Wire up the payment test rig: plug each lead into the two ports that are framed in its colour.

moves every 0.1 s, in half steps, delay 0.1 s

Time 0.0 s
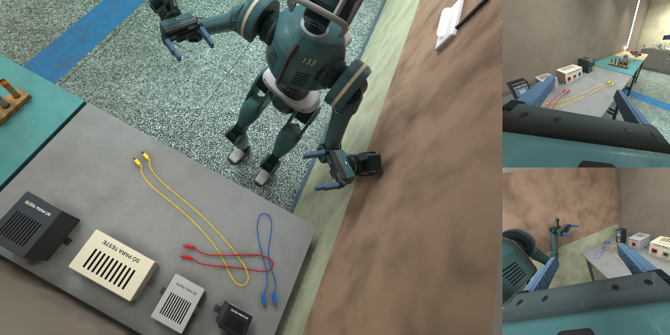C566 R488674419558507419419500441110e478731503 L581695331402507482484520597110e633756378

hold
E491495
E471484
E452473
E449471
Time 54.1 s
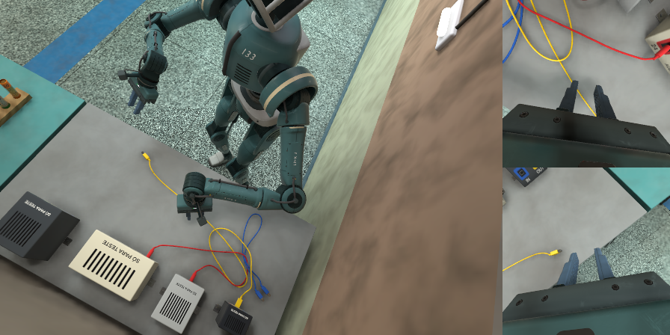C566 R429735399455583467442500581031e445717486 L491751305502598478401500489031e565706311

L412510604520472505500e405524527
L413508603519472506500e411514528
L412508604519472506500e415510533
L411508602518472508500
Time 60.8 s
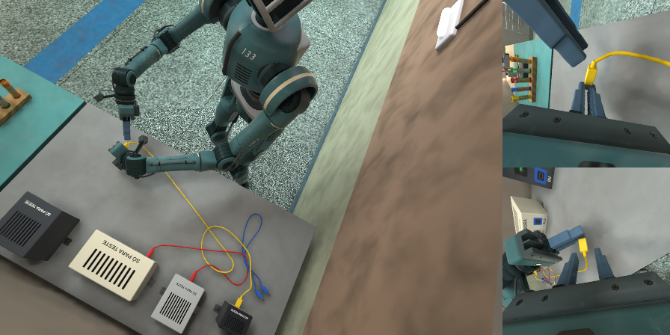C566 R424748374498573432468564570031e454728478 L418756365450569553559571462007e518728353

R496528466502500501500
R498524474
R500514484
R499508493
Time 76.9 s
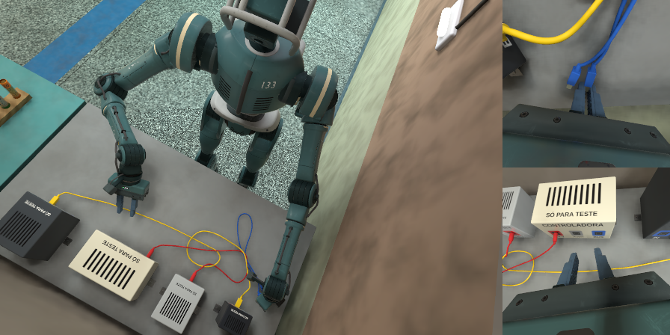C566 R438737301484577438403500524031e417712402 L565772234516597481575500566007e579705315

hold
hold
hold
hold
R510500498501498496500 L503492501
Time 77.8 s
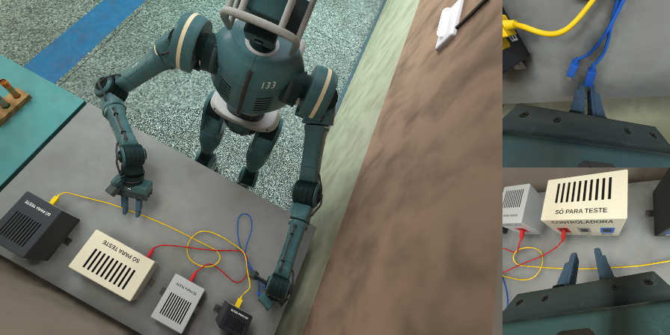C566 R444736300494578438402508520031e417712401 L566765236516597481575500566007e584708316

R574496492504484469500 L489432521498504507500
R576496492505482468500 L464448536495506515500e538524516
R578494493505482468500 L439464550492508524500
R574494494506484470500 L417484564488512532500
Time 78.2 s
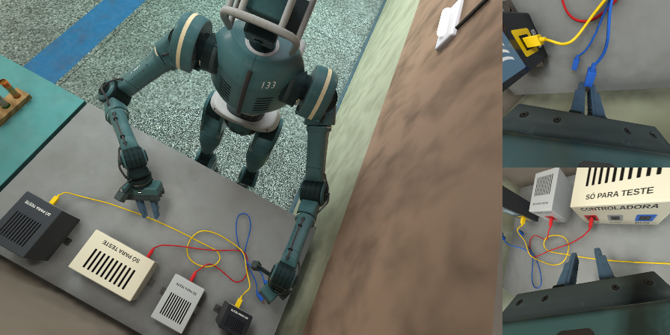C566 R462735298523578441406532506031e421715397 L559751244505597476577511562007e593714320

R576494493506482470500 L401494572487516539500
R574494494508482469500 L394498577487518541500
R575494496509482471500e530518472 L394496577489516540500
R575492496509482471500e534518471 L393496580489516540500
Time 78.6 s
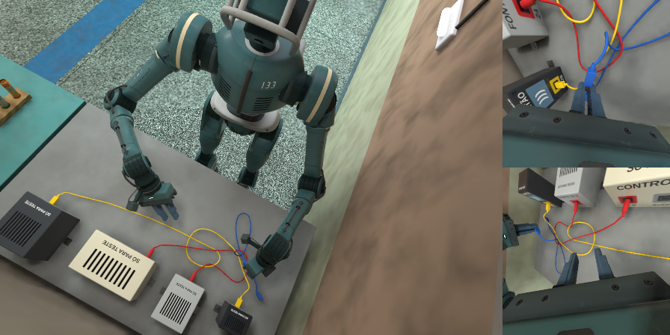C566 R478734297547573450415552497031e427718391 L537750260474591469577539550007e595728332

R573494497511484471500 L396496578492516541500
R572500493510486475500 L403496574493516539500
R571510489510488479500 L413496566493514534500
R562522484506492487500 L438496546496510525500
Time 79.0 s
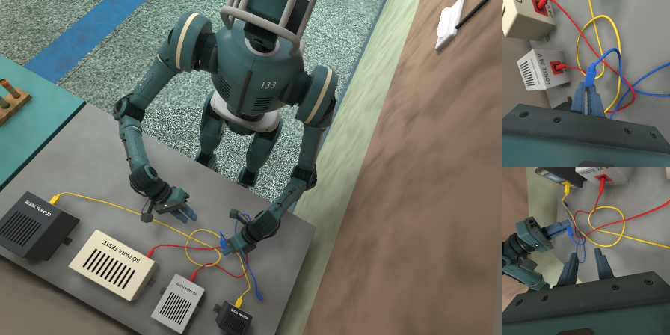C566 R492734295564567461426567493031e432720386 L518749275449580468569560540007e593735341

R553530481504496492500 L462498529497508516500
R537528484501498497500 L481500513499504509500
R522520490 L495500504
R511510494
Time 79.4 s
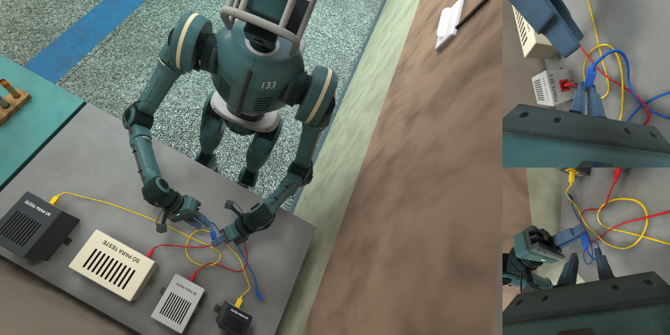C566 R503740292568564464429570492031e441723380 L511748280439573469564568536007e591739347

R506506498
hold
L500500500
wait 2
R508506493
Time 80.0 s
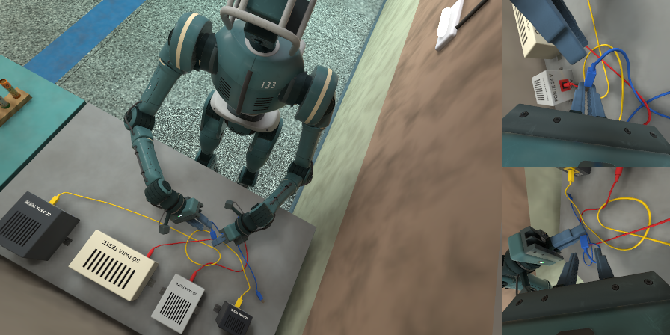C566 R503740291568564464429570492031e441723380 L511748280439573469564568536007e591739347

R518514485
R529522479
R532526478
R525522482
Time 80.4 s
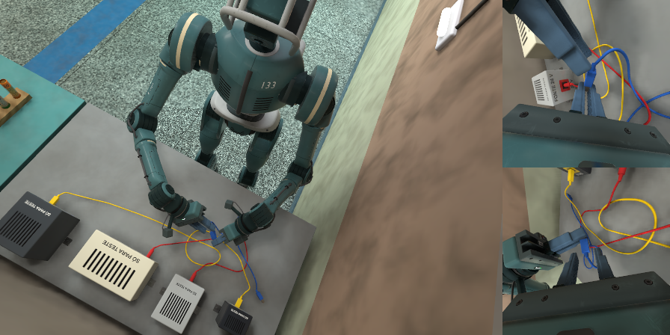C566 R508744288568564465429570492031e446723377 L511748280439573469564568536007e591739347

R516514490
R507508495
R506504498
hold
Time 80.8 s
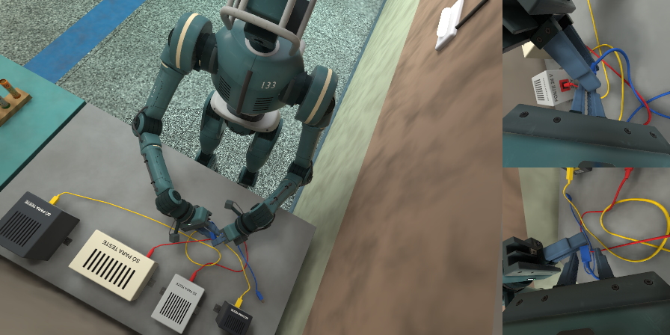C566 R511747286568564464429570492031e448724376 L511748280439573469564568536007e591739347

hold
R498500501500500500469
hold
hold
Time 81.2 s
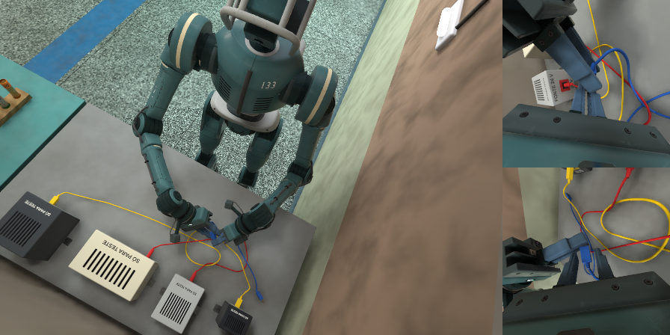C566 R511747286568564464429570492031e448724375 L511748280439573469564568536007e591739347

hold
hold
hold
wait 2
L500500500500500500510
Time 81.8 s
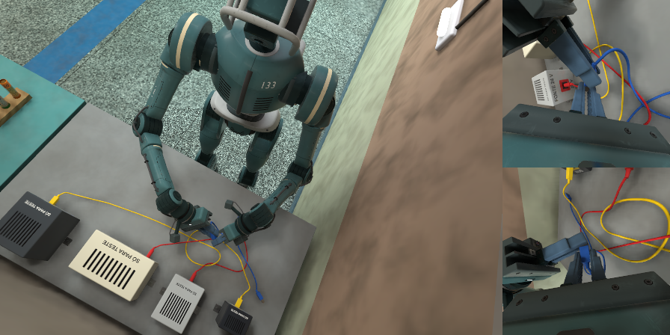C566 R511747286568564464429570492015e448724376 L511748280439573469564568536007e591739347

hold
hold
hold
L505496502500500500514
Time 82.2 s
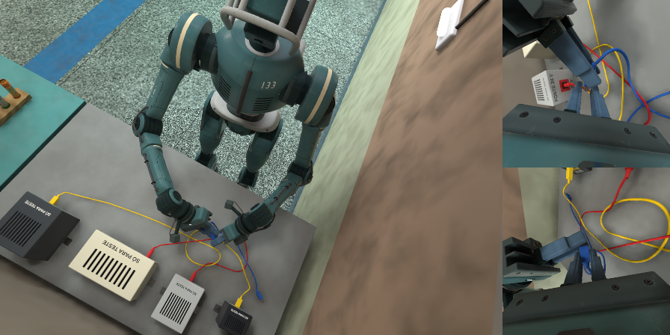C566 R511747286568564464429570492015e448724376 L511748280439573469564568536017e591739347

L511486507
R492500501498504501500 L521474511502498499500
R478502504496508506500 L531462516504494501500
R450506510495514515500 L531460516511486500500
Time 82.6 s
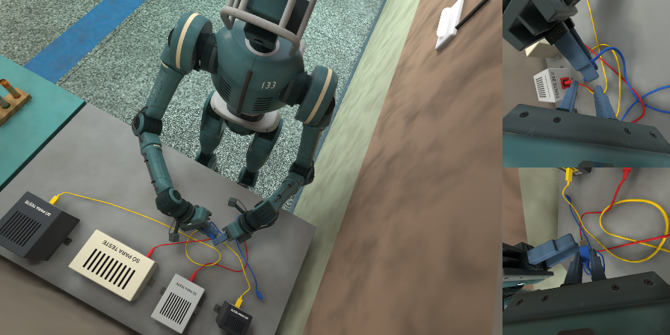C566 R509747286566565461428569493015e447724377 L515743283440574469563567539031e594739347

R416512516492522524500 L524468513521474499500
R390516519488528532500 L512480509530462500500
R374518522486532537500e443502565 L500492506535452502500
R365516528489534540500e449500565 L494498502538448505500e454498496
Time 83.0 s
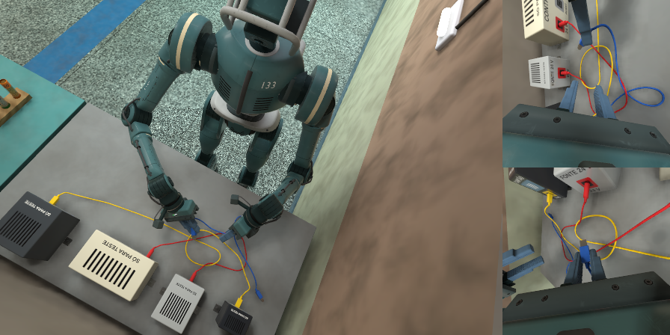C566 R487750290541573445414551504015e435724388 L519738285448580470548557566031e588739347

R362516529492536541500 L492500503539446509500
R362516529494538543500 L492498503538446512500
R362516531496536542500 L492498501536448517500
R368516529500534540500 L490498502533448520500
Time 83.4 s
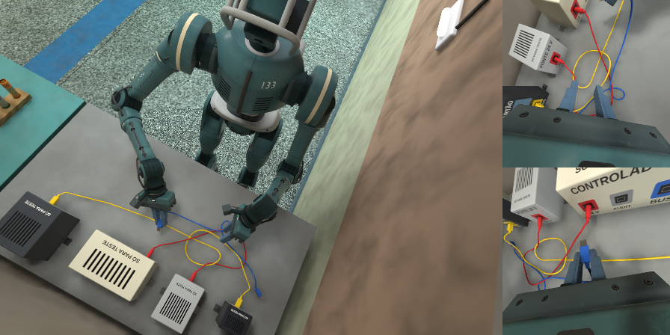C566 R461753296506576436407527524015e428723398 L517738285452583473517539590031e580739347

R375520524503532537500 L490498502532446523500
R398530512503526531500e498502511 L489496500529448526500
R422538496502518523500e508510499 L489496498527448528500
R451536484502510512500 L491496499522454526500
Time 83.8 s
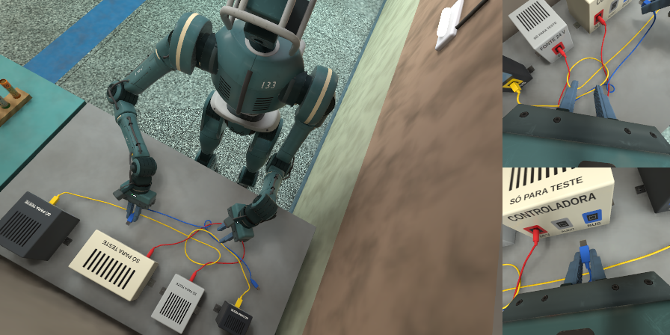C566 R436758300473575439410504543015e424721404 L515737285447580473475516595031e570740352

R473528478 L493496498515462522500e482506528
R488516479 L495498498508474516500
R495508485 L497498499
R497502491 L498498501501496502500
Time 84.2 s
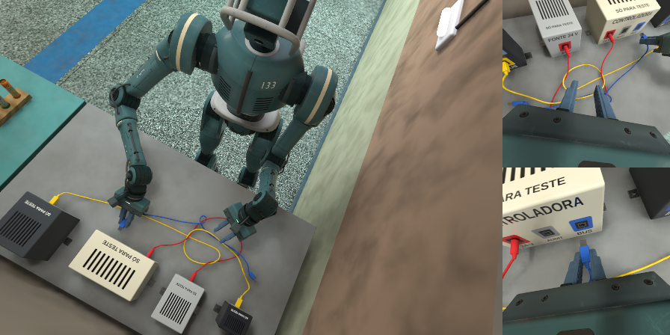C566 R430763296469574440411500546015e426723401 L514736285443575467451501587031e565741359

hold
L500500500
hold
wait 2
R494494496500502500500
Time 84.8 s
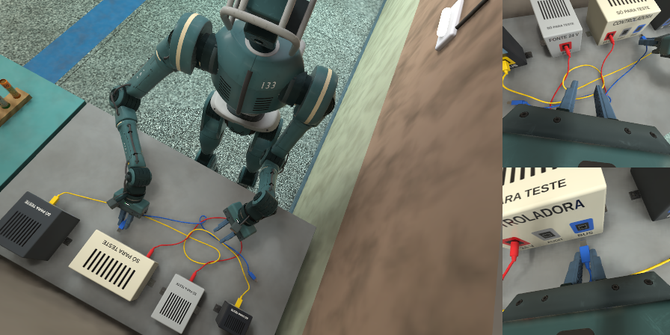C566 R430763295469574440411500546015e426722400 L514736285443575467450501587031e565741359

R488490491
R488492483
R488498479
R491500480
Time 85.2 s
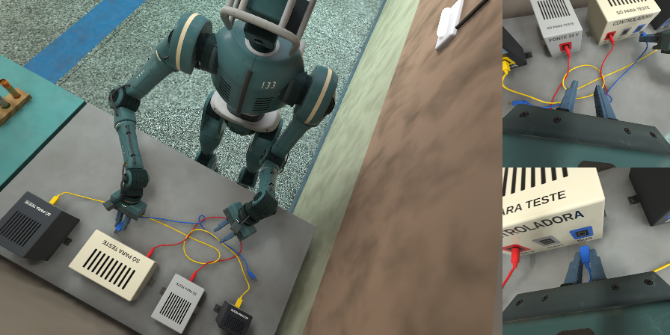C566 R428762292469574440412501547015e426722399 L514736285443575467450501587031e565741359

R493500486
R494500489
R495500491
R497500492
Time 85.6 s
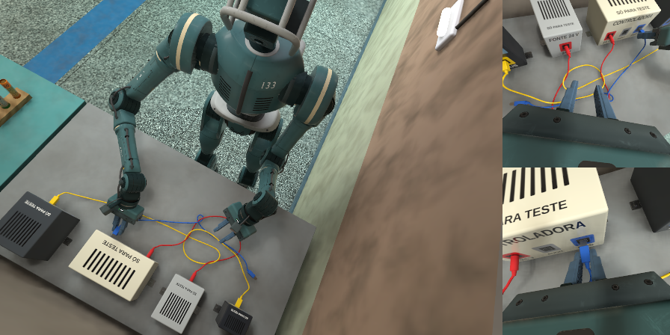C566 R426762290469574441412500547015e427721396 L514736285443575467450501587031e565741359

hold
R499498496
hold
R498498494
R493498488
R489498481497500503500
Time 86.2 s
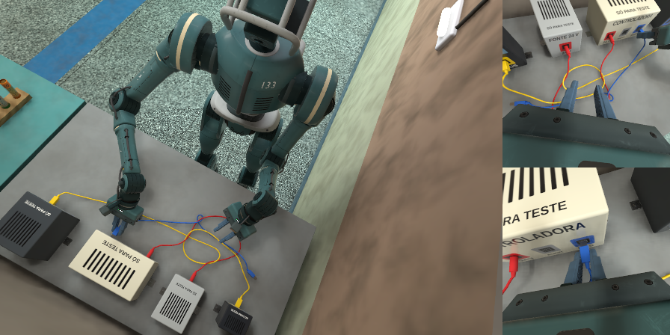C566 R426762289469574441412500547015e427721395 L514736285443575467450501587031e565741359

R487498477
R486498473496500501500
R486498473
R489496483
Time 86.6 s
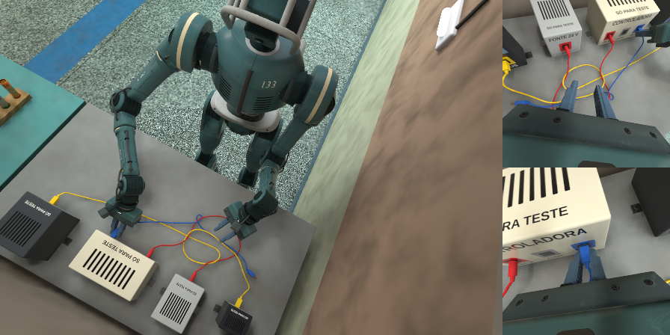C566 R425762287468574441412500547015e428721393 L514736285443575466450501587031e565741359

R495496493498500501500
R501496502
R501496504
hold
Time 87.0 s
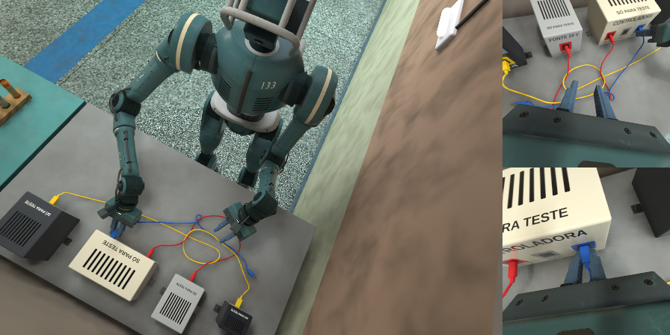C566 R425762287468574441412500547015e427721394 L513736284443575467450501587031e565741359

R501496504500500500500
hold
hold
R501498502
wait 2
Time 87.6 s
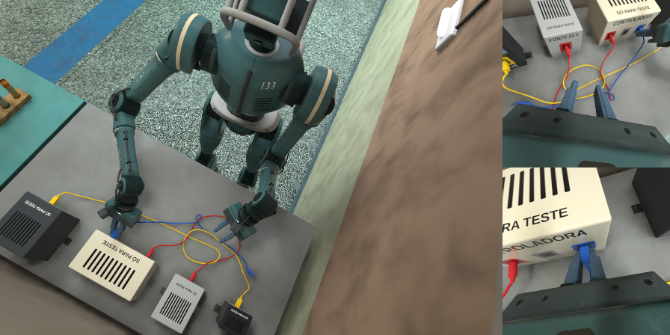C566 R425762287468574441412500547015e427720394 L514736285443575467450501587031e565741359

hold
R500500500
hold
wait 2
R500500500500500500510
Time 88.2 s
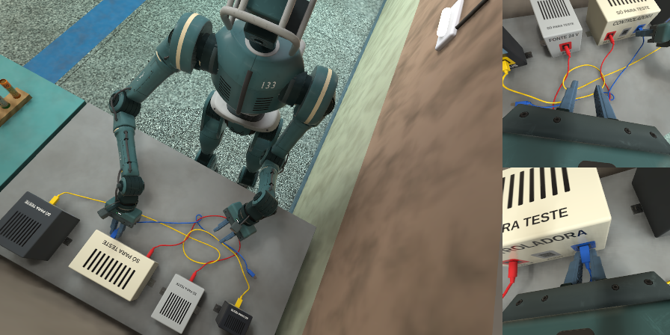C566 R425762287468574441412500547015e428721394 L513736285443575467450501587031e565741359

R500500500500500500508
hold
hold
R501498502500500500508
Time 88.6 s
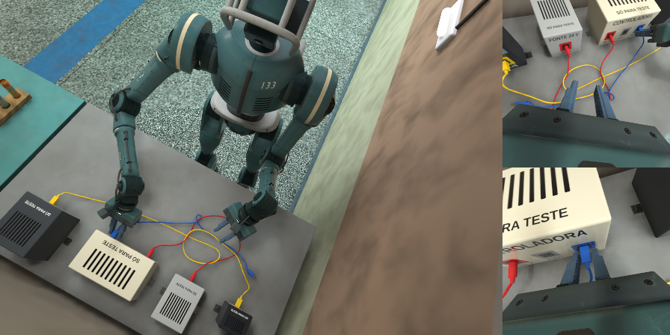C566 R425762287468574441412500547023e428721394 L514736285443575467450501587031e565741359

R503490509
R509478520 L500500500500502500500
R514464531 L503504497502506499500
R520452537 L511508490502514495500
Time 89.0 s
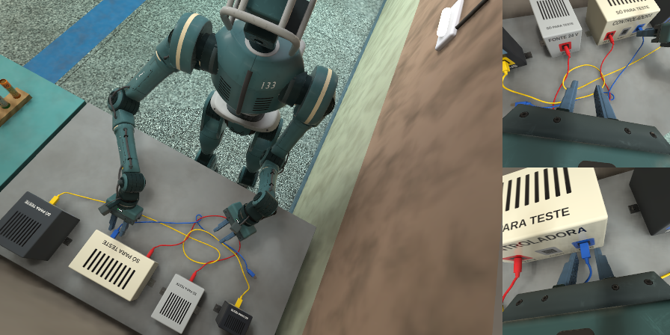C566 R427758291468574441412500547031e425720397 L514737284443576468452500588031e565741358

R521446541 L523514477504530488500
R521450539 L538522463506546483500
R515466529 L549528452506558476500
R508480516 L557530447505566473500
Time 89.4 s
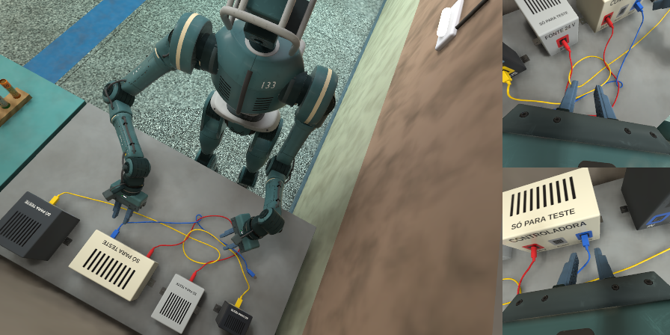C566 R431748298468574440412500547031e422718400 L520740279445582485475501597031e569738349

R505490507 L562532443502572471500
R501496504 L564532443498572471500
R501498502 L565532440492570471500
L565534438488570472500
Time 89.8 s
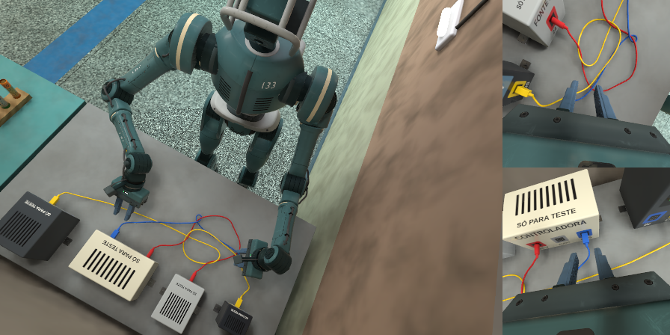C566 R432746300468574441412500547031e421717402 L533747266464593510528501596031e578724328

L562536437487568475500
L557538441485562478500
L545542454488548485500
L533542467490532491500
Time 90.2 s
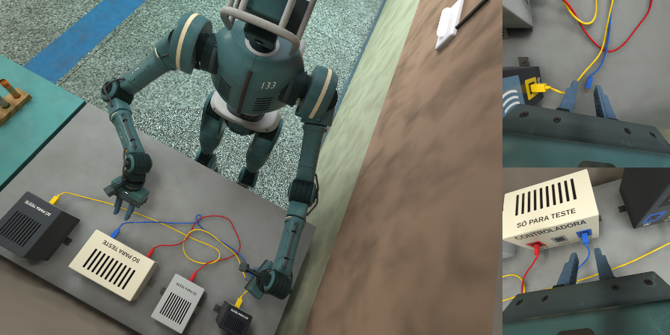C566 R432746300468574441412500547031e421717402 L547756252488598513571500570031e580707315

L517534483494516496500
L504522494
L499512498
L497506499499500498500
